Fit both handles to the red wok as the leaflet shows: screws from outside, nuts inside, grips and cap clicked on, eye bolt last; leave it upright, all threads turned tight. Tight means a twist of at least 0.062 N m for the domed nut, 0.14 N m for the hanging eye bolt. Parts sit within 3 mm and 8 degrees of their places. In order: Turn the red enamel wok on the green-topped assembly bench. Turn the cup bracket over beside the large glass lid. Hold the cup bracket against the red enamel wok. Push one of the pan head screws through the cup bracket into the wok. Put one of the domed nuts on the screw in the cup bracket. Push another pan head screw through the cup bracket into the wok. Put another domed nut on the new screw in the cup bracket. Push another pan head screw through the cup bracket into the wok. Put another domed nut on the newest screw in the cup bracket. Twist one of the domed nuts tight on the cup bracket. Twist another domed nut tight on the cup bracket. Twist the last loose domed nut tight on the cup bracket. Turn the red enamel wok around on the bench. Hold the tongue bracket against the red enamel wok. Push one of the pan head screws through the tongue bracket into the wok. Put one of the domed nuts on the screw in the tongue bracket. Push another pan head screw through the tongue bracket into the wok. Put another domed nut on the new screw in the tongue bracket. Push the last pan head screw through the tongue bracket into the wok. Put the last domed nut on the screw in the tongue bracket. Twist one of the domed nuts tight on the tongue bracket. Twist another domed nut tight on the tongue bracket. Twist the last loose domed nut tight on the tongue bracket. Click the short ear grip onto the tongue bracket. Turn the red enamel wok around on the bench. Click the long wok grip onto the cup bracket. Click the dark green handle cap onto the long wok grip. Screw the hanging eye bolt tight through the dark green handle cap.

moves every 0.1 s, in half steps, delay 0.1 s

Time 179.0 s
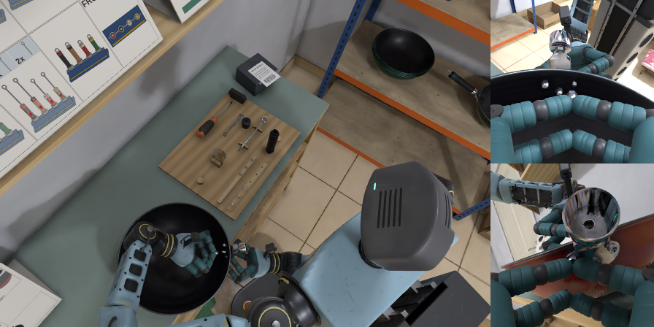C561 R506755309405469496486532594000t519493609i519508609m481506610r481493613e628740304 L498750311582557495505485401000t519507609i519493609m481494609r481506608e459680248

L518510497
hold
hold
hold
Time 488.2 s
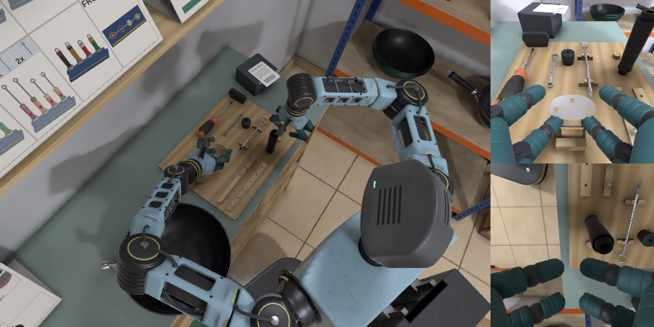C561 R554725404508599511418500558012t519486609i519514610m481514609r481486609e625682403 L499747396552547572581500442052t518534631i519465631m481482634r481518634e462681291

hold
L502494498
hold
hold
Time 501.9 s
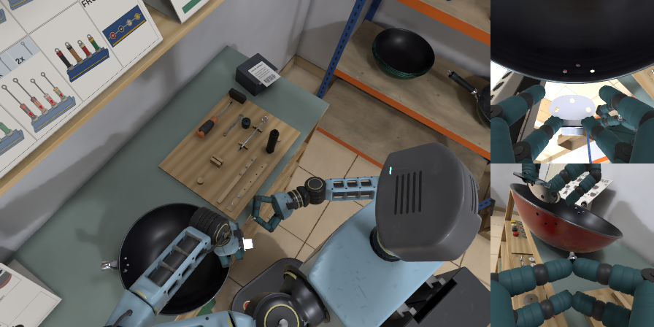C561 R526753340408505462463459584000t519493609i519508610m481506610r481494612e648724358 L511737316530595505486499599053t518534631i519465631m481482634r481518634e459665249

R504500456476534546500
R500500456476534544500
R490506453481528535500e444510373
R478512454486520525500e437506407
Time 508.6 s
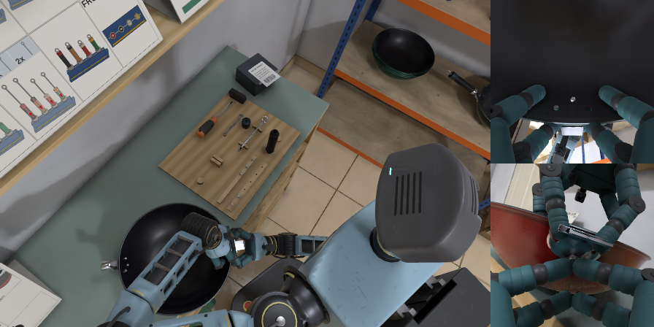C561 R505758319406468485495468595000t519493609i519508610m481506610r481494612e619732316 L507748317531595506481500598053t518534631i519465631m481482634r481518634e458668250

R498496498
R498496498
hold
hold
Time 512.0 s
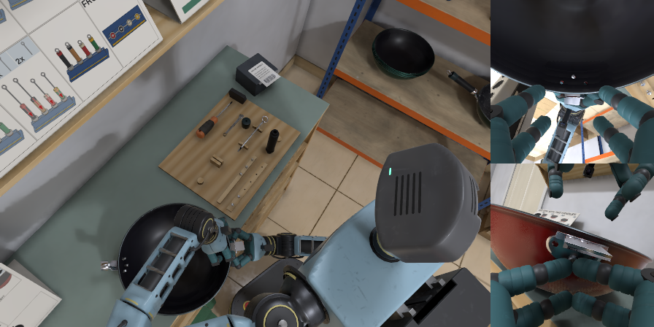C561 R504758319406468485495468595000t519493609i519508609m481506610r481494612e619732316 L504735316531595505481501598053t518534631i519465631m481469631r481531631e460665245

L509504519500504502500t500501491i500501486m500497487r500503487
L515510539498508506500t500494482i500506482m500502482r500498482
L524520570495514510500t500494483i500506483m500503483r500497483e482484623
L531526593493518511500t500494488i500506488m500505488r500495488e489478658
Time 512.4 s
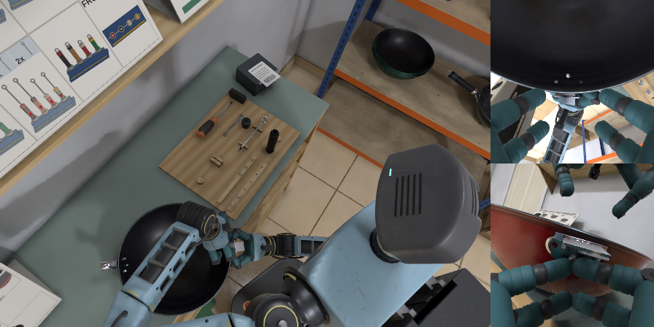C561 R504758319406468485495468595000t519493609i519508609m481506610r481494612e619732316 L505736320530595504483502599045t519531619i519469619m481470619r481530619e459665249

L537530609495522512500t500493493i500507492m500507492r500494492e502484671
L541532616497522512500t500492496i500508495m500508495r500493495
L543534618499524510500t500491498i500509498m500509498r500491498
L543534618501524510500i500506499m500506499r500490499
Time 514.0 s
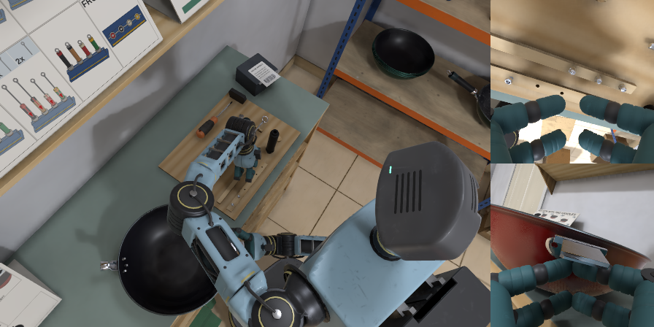C561 R505757319406468485495468595000t519493609i519508609m481506610r481494612e619732316 L525755382520598493527501596011t519514609i519487609m481487608r481514609e485676319

L500500498502500500500
L500498498
hold
hold
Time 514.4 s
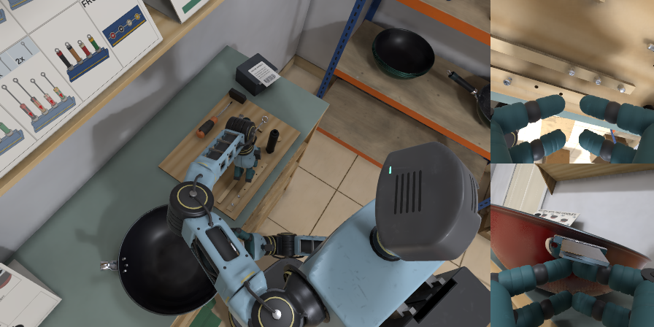C561 R505758319406468485495468595000t519493609i519508609m481506610r481494612e619732316 L524755382520598494527500596011t519514609i519486609m481487609r481514609e485676319

hold
hold
L500500498
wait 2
L498508498
L498518498
L498534498
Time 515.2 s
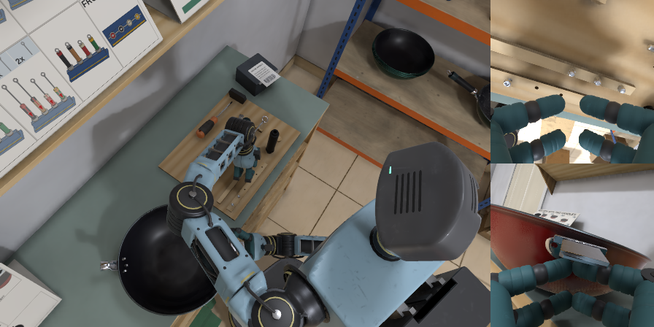C561 R505758319406468485495468595000t519493609i519508609m481506610r481494612e619732316 L524755382520598494527500596011t519514609i519486609m481487609r481514609e485676319

L498546498
L498550498
L498546498
L500534498
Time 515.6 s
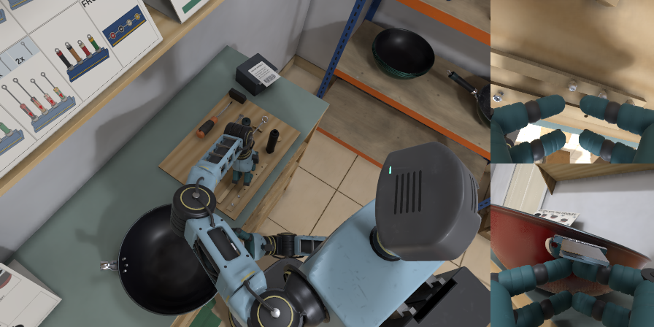C561 R505758319406468485495468595000t519493609i519508609m481506610r481494612e619732316 L524762382521598494527500596011t519514609i519486609m481487609r481514609e486680319

L500522498
hold
hold
hold
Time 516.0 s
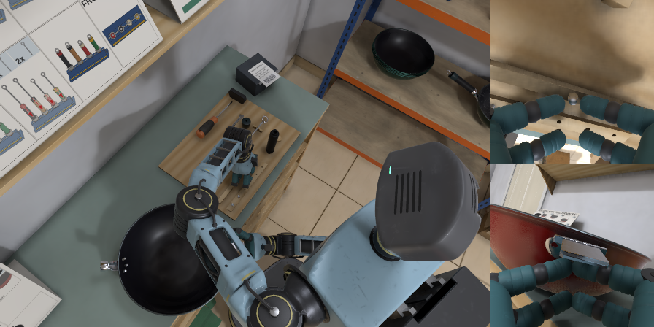C561 R505758319406468485495468595000t519493609i519508609m481506610r481494612e619732316 L523766382520598494527500596011t519514609i519486609m481487609r481514609e488682319

hold
hold
L502498498
L504498498
hold
hold
L502498500
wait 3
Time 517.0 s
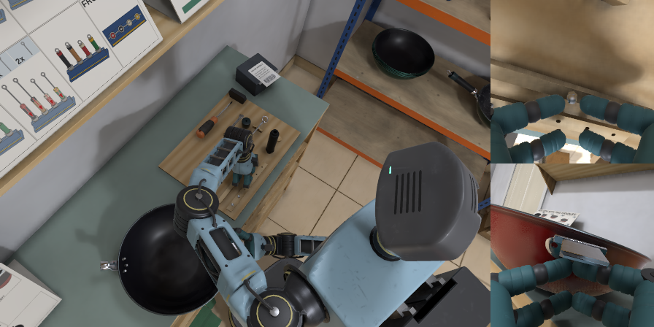C561 R505758319406468485495468595000t519493609i519508609m481506610r481494612e619732316 L524766382520598494527500596011t519514609i519486609m481487609r481514609e488682319

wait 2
Lt500495500i500505500m500505500r500495500
hold
Lt500495500i500505500
Lt500495500i500505500m500505500r500495500
Lt500499500i500501500m500505500r500495500
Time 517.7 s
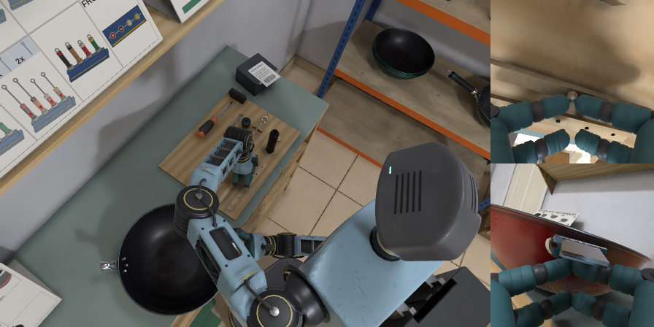C561 R505758319406468485495468595000t519493609i519508609m481506610r481494612e619732316 L524766382520598494527500596002t519509609i519490609m481491609r481510609e488682319

Lt500501500
Lt500499499i500502498m500500499r500499499
L500498498t500497498i500505496m500502497r500498497
L500496498i500505497
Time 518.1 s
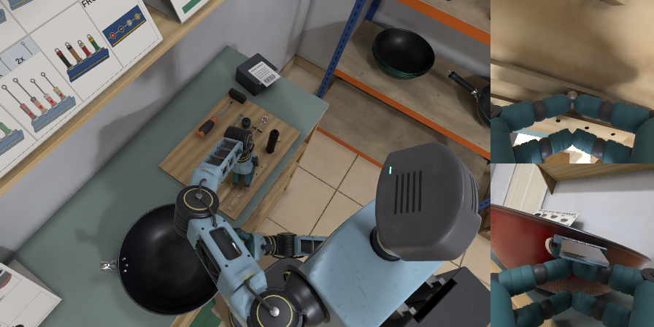C561 R505758319406468485495468595000t519493609i519508609m481506610r481494612e619732316 L524766382520598494527500596001t519509609i519491609m481494609r481507609e488682319

L500494498
L502492498r500498498
L502488498t500497498m500503498r500497498
L502484498i500504498m500504498
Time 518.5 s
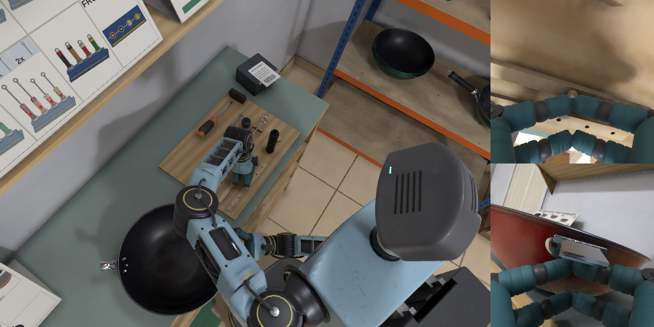C561 R505758319406468485495468595000t519493609i519508609m481506610r481494612e619732316 L524765382520598494527500596000t519507608i519493608m481494608r481507608e488682319

L500478498
L500474498
L500472498t500498499i500503498m500502499r500498499
L502474498t500499500i500502499m500501500r500499500
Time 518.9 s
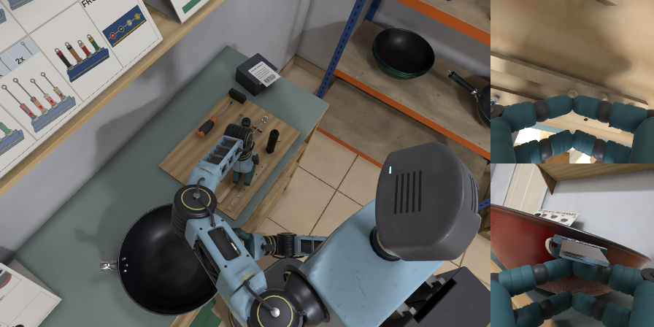C561 R505758319406468485495468595000t519493609i519508609m481506610r481494612e619732316 L524762382520598494527500596000t519507608i519493609m481494608r481506608e487680319

L502480498
Lm500501499
Lt500498499
hold
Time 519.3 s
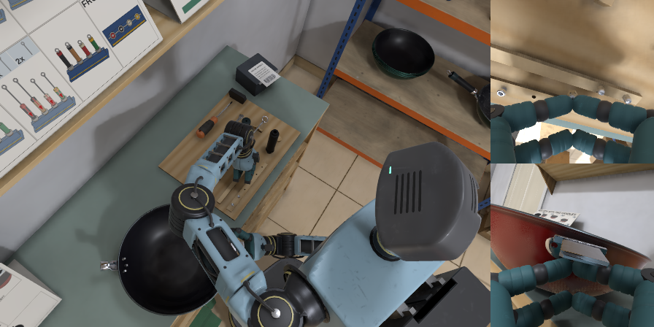C561 R505758319406468485495468595000t519493609i519508609m481506610r481494612e619732316 L524759382520598494527500596000t519507609i519493609m481494608r481507609e486678319

hold
hold
Lm500502501r500498501
hold
Lm500503498r500497498
hold
hold
Lr500497498
Lr500497498
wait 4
L497494488494482500500
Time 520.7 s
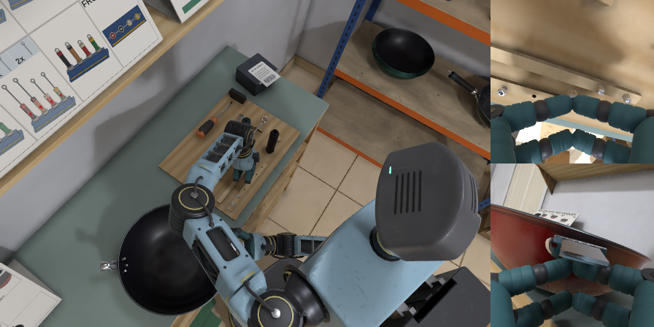C561 R505758319406468485495468595000t519493609i519508609m481506610r481494612e619732316 L524759382520598494527500596000t519507609i519493609m481494609r481506609e486678319

L490486475488462497500
L482476454476434494500
L473468440469414491500e447478460
L470462429461400489500e440474449
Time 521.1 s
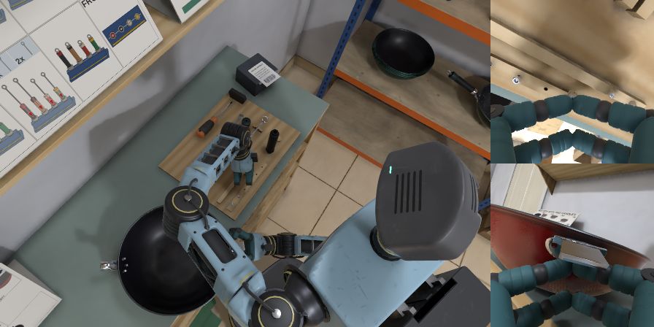C561 R505758319406468485495468595000t519493609i519508609m481506610r481494612e619732316 L523757379523597493511505599000t519507609i519493609m481494609r481506609e483677317

L468460427457394490500
L468456425453394490500
L468456425451394490500
L468454425449394490500
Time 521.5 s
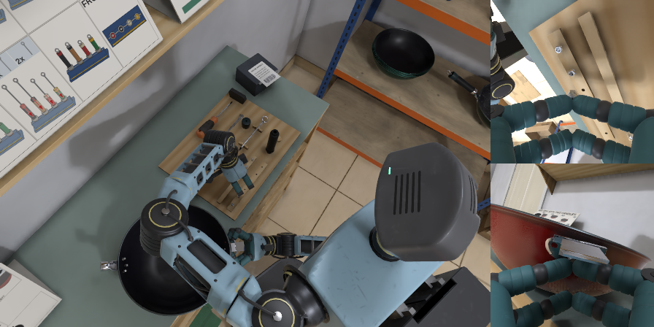C561 R505758319406468485495468595000t519493609i519508609m481506610r481494612e619733316 L517750367535593488451529582000t519507609i519493609m481494609r481506609e473673308

L468454425447396490500
L468454425445396489500
L468456425443398489500
L470458423439400489500
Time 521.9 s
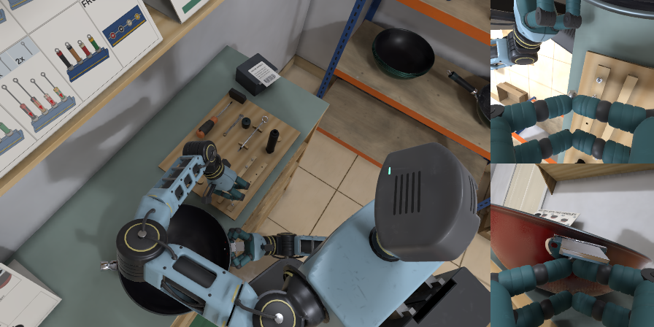C561 R505758319406468485495468595000t519493609i519508609m481506610r481494612e619733316 L512743355548587487419549532000t519507609i519493609m481494609r481506609e464669296

Re498500502 L470460425437402489500e471476415
L470464425437402487500e475476412
L470472425435404487500
L470478425433406485500
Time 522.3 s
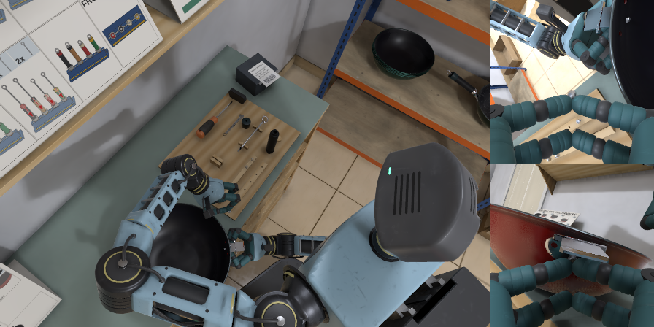C561 R504758319406468485495468595000t519493609i519508609m481506610r481494612e619732316 L507737343560579489422554468000t519507609i519493609m481494609r481506609e459665282

L472486427431408484500
L472498427429408482500
L472510427429410482500
L472530427429414480500
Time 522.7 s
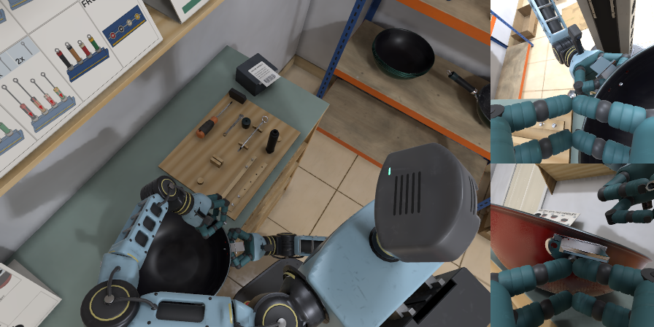C561 R504758319406468485495468595000t519493609i519508609m481506610r481494612e619732316 L502735331571570495457538418000t519507609i519493609m481494609r481506609e457664267

L472548427430418478500
L474574430432422476500
L477590436436428477500
R502500500498500500500 L492588449447442480500
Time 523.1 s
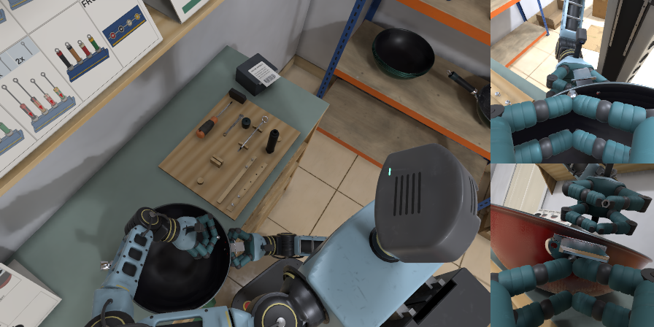C561 R504758319406468485495468595000t519493609i519508609m481506610r481494612e619733316 L498743320579561505503504400000t519507609i519493609m481494609r481506609e458667254

L505574464461458487500
L518548481479476492500
R504498500500500500500 L521528494
L518512499
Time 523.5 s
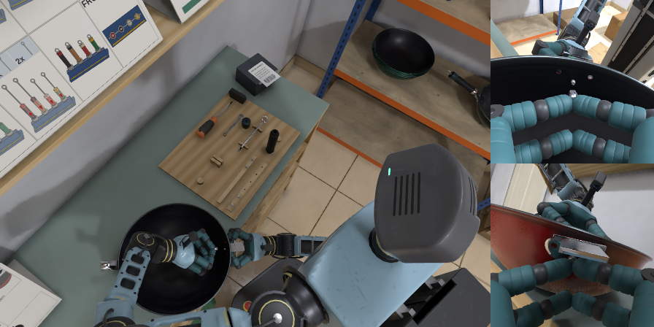C561 R504758319406468485495469595000t519493609i519508609m481506610r481494612e619732316 L498754315582556511525482405000t519507609i519493609m481494609r481506609e458672252

hold
L506500500500500502500
hold
L502498500
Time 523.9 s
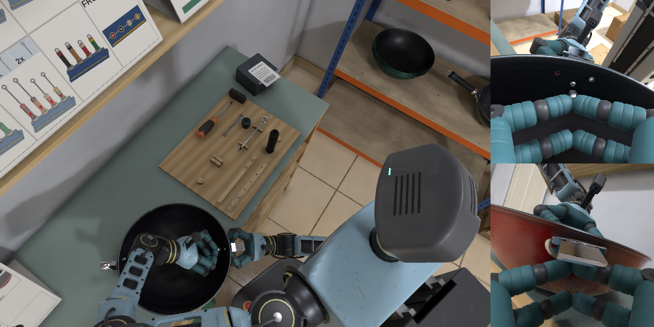C561 R505758319406469485495469595000t519493609i519508609m481506610r481494612e619732316 L500755315582556512526481405000t519507609i519493609m481494609r481506609e458673253

hold
hold
R500498498
hold
R500496498
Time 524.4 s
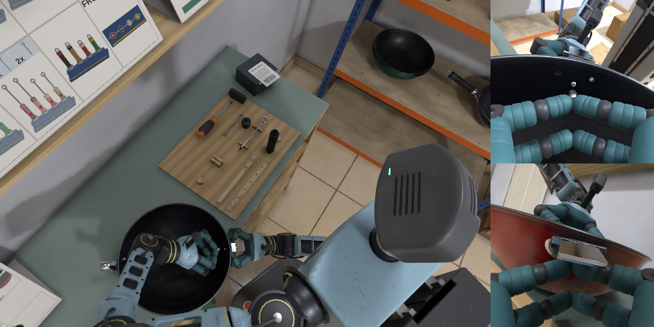C561 R505758319406469485495469595000t519493609i519508609m481506610r481494612e619732316 L500755315582556512526481405000t519507609i519493609m481494609r481506609e458673253

R500496500
R500496500
hold
hold
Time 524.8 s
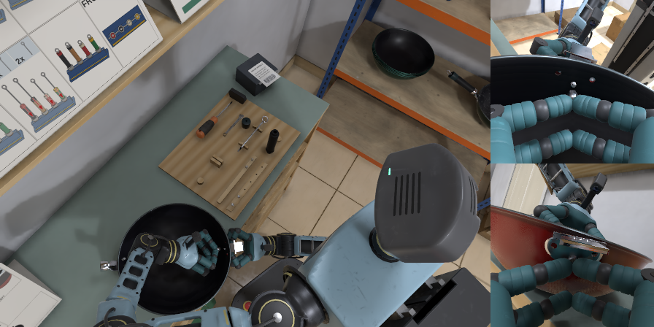C561 R504757319406469485495469595000t519493609i519508609m481506610r481494612e619732316 L500755315582556512526481405000t519507609i519493609m481494609r481506609e458673253

hold
hold
L504500498500500498500
L508502499
L512502501500498496500
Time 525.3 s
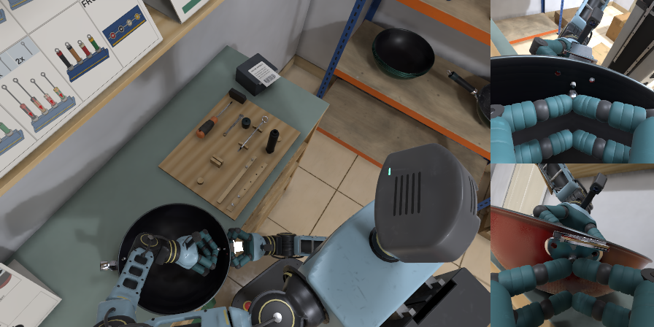C561 R504757319406469485495469595000t519493609i519508609m481506610r481494612e619732316 L500755315582556512526481405000t519507609i519493609m481494609r481506609e458673253

L516504501502498496500
L514504501502498494500
L514504499
hold
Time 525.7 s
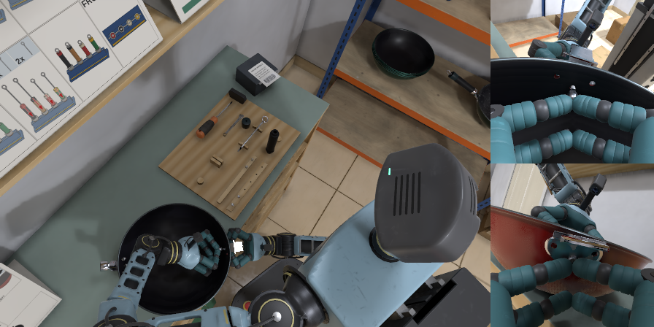C561 R504757319406469485495469595000t519493609i519508609m481506610r481494612e619732316 L501756315583554513526481405000t519507609i519493609m481494609r481506609e458673253

L506500500
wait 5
L504498500
hold
hold
L504500498
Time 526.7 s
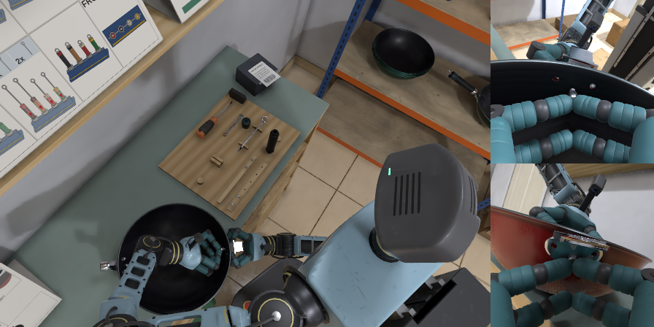C561 R504757319406469485495469595000t519493609i519508609m481506610r481494612e619732316 L503756315584553513526481405000t519507609i519493609m481494609r481506609e458674253

L506500498500502500500
L506502498
L506502500
L506502500
L506502500
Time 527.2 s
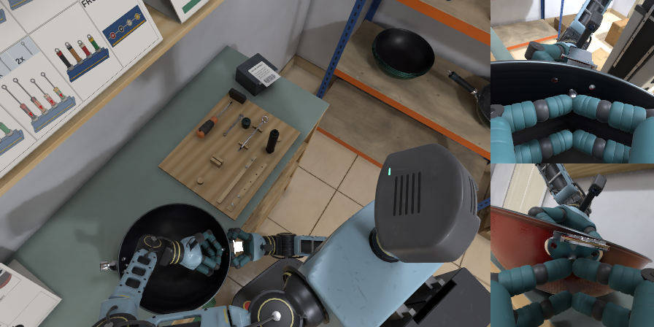C561 R504757319406469485495469595000t519493609i519508609m481506610r481494612e619732316 L503757315584552512526481405000t519507609i519493609m481494609r481506609e458674254

hold
L506502498
hold
L506500500
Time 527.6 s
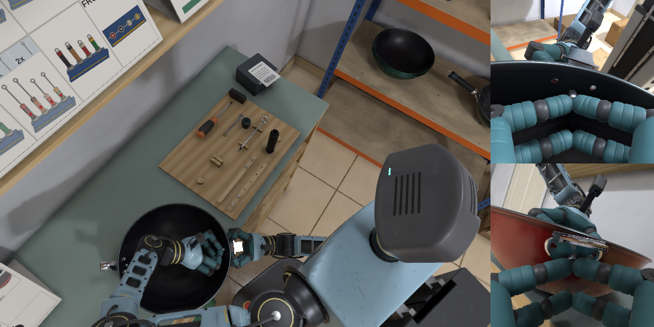C561 R504757319406469485495469595000t519493609i519508609m481506610r481494612e619732316 L503757315584552512526481405000t519507609i519493609m481494609r481506609e458674254

L506500500
L508500503506502500500
L505500508542516507500
L505498514583534515500
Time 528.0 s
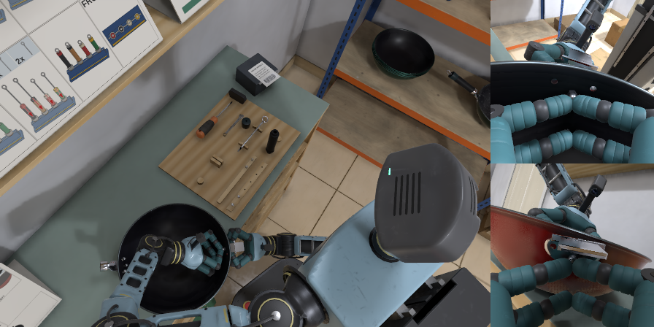C561 R504757319406469485495469595000t519493609i519508609m481506610r481494612e619732316 L504757315584552512526481405000t519507609i519493609m481494609r481506609e458674254

L502496520615546519500m500503497
L504492520631552523500
L506488521635554523500
L509486519639556523500r500497497
